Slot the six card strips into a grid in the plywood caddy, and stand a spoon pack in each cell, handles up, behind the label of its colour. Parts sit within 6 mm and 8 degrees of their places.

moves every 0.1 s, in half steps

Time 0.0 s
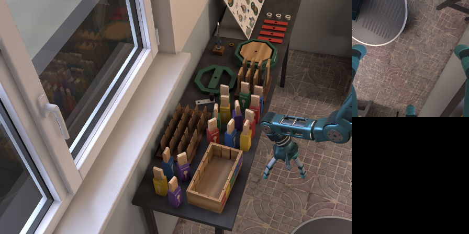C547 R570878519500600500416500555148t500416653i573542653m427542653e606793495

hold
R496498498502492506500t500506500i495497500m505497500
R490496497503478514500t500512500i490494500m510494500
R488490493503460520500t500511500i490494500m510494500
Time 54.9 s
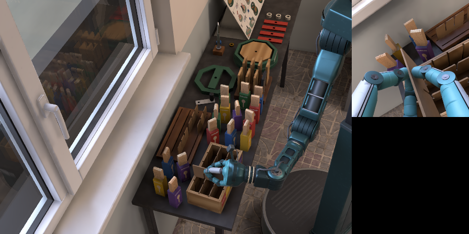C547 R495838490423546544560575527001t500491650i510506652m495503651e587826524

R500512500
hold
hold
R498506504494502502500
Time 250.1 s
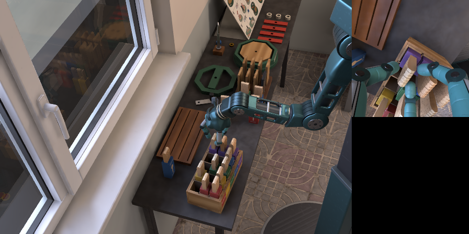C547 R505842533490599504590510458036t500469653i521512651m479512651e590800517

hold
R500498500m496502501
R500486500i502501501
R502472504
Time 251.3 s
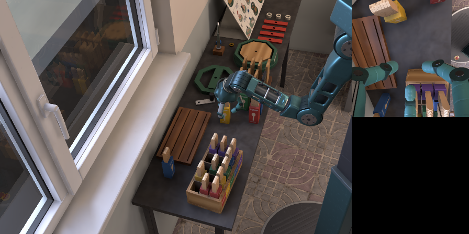C547 R518833563494600508544509411045t500469653i526515653m474515652e588800522

R562500572500570498500
R570500566500572498500
R580500563502572498500
R587500557502568498500
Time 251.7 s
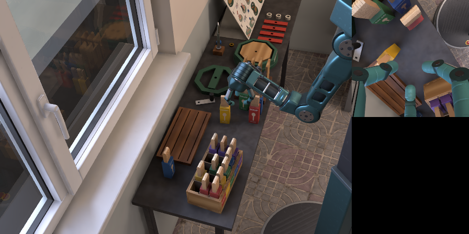C547 R533833577499600509495509401045t500469653i526515653m474515652e588799525

R589502553500560498500
R581504547500550498500
R560514534500534496500
R535522520500518496500
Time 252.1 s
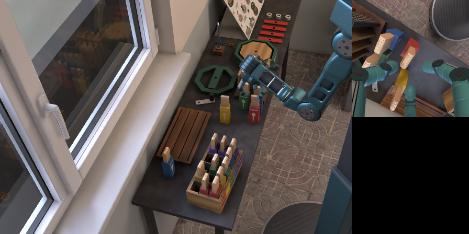C547 R548835586503600508465509407045t500469653i526515653m474515652e591800527

R513518509500506498500
R504508502
hold
hold
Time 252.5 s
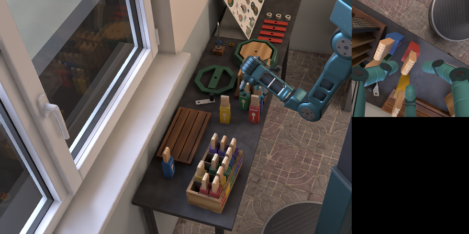C547 R549837586503600509463509407045t500469653i526515653m474515652e592800527

R500510500t500503500i497498500m502499500
R502520500t500505500i495497500m504498500
R502530500t500505500
R502532500502498500500t500505500i495497500m504498500
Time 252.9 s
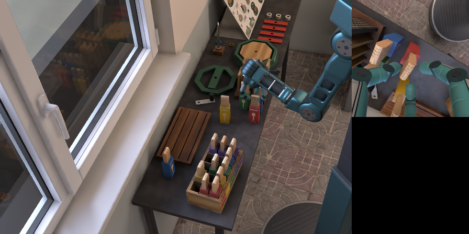C547 R550841586503600509464509407035t500474652i522513653m477513652e593800526

R500526500t500505500i495497500m504498500
R500516500t500505500i495497500m504498500
R500506500500500500500t500505500i495497500m504498500
R500502500t500505500i495497500m504498500
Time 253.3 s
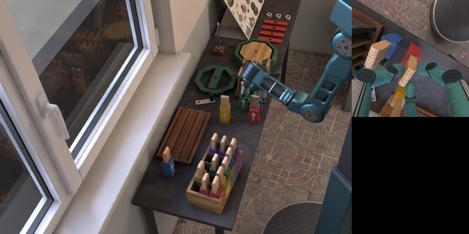C547 R550844586503600509464510407024t500479653i517510653m481511652e594800526

Rt500500499i499500500m504498501
Rt500503499i496498498m502499499
Rt500509497i490494495m508496496
Rt500514494i485491491m513493492
Rt500515493i484491491m514492492
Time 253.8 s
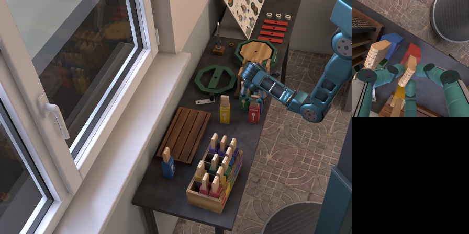C547 R550844586503600509464510407018t500480653i513508652m486508651e593800526

Ri487492492m511493494
Ri488492493m508495495
Ri489492494m507495496
R500496500i489492494m507494496
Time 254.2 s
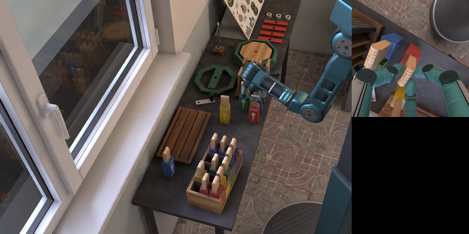C547 R550844586503600509464510407016t500480653i512507651m487507650e593800526

R500476496500498500500i490492494m507494496
R499454490500494502500i490492493m507494496
R490442467504480508500i490491493m507494496
R475440444507464512500i491491494m506493496
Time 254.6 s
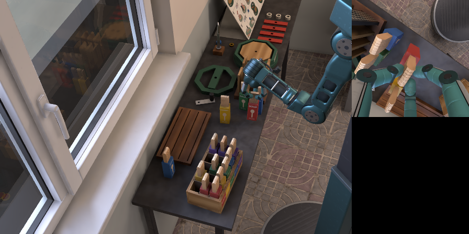C547 R548835582499599511473510404016t500480653i512507651m487507650e595801524

R444444436507458514500i491491494m506493496
R413448441507458514500i491490494m506493496
R395454446507462514500i491490494m506493496
R391458445505466512500i491490493m505492496
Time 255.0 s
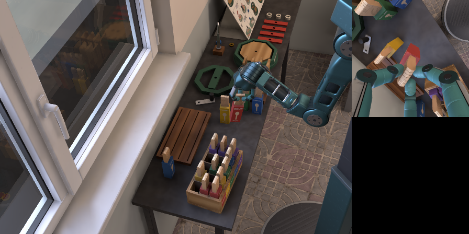C547 R530824570485598515500515401016t500480653i512507651m487507650e594801521

R395460440503468512500t500516492i492489493m505492496
R400460432503466512500i492489493m505492496
R409460420501466512500i492489494m505492496
R417462413501466510500i492489494m504492496
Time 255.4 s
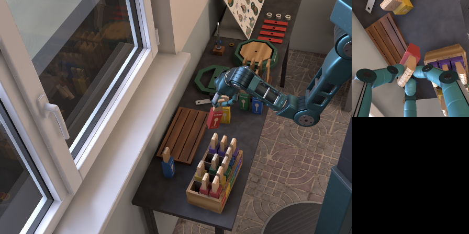C547 R509816554475596512523518404016t500480653i512507651m487507650e584799520

R426464405501464510500i493489494m504492496
R434464400502462508500i493489494m504492497
R442464394500460508500i493489494m504492497
R451464389500458508500i493488494m503492497
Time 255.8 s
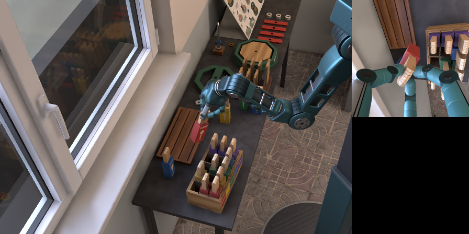C547 R496809533467594505547521414016t500480653i512507651m487507650e577797516

R461466383500458506500i493488494m503492497
R469466382500458506500i494488494m503492497
R475470382502458504500i494488494m503491497
R477476384504458500500t500517492i494488494m502491497
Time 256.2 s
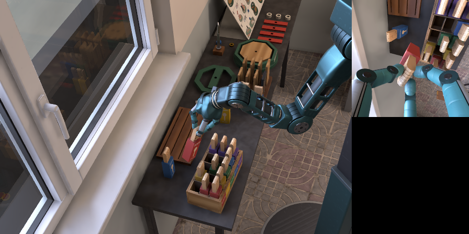C547 R490803511464593497567524430016t500480653i512507651m487507650e573795509

R479494389509458490500i494488495m502491497
R476512398511460481500i494488495m502491497
R478534431516470469500i494488495m502491498
R480548467518482465500i494488495m502491498
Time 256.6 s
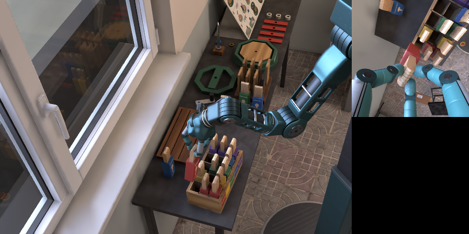C547 R485806490481598499587516454016t500480653i512507651m487507650e565789501

R487550491516490473500i494488495m502491498
R494542498509494485500i494488495m502491497
R500524500i494488495m502491497
Ri494488495m502491497
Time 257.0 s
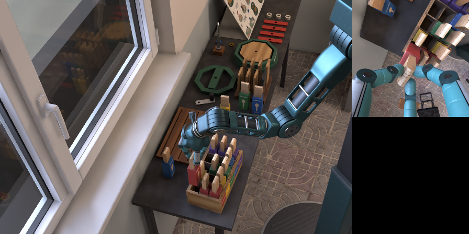C547 R484814490492600504590509458016t500480653i512507651m487507651e561786499

Ri494488495m502491497
Ri494488495m502491497
R500500502i494488495m502491497
R500504502498500498500i494488495m502491497
